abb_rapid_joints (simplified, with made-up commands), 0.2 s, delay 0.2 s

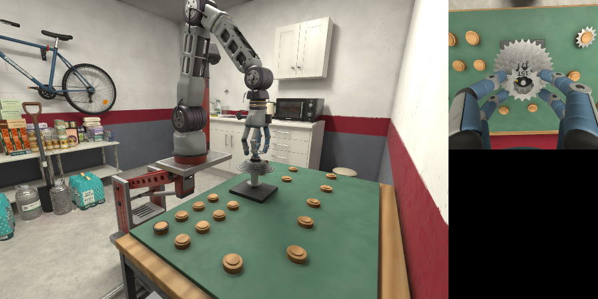R joints 2 7 133 0 40 -92, 654 -14 177, 1 0 -100, 1 100 0, 52, tips 19 -33 146, 18 34 146, -18 34 147, -18 -34 147. Torso joints 391. Camera 994 -657 359, -59 77 -24, 80 61 1
MoveAbsJ [2.4,6.5,132.9,0.3,40.3,-92.3], v10, fine, tool0;
g_MoveTo 51.7;
Set_thumb [18.7,-33.5,146.4];
Set_index [18.4,34.2,146.3];
Set_middle [-18.4,34.1,146.8];
Set_ring [-18.4,-33.6,146.7];
Set_torso [390.8];

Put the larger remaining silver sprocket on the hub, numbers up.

MoveAbsJ [2.4,7.4,133.5,0.3,38.8,-92.2], v40, fine, tool0;
g_MoveTo 49.0;
Set_thumb [18.7,-31.8,146.2];
Set_index [18.4,31.8,146.0];
Set_middle [-18.4,32.1,146.6];
Set_ring [-18.4,-31.5,146.4];
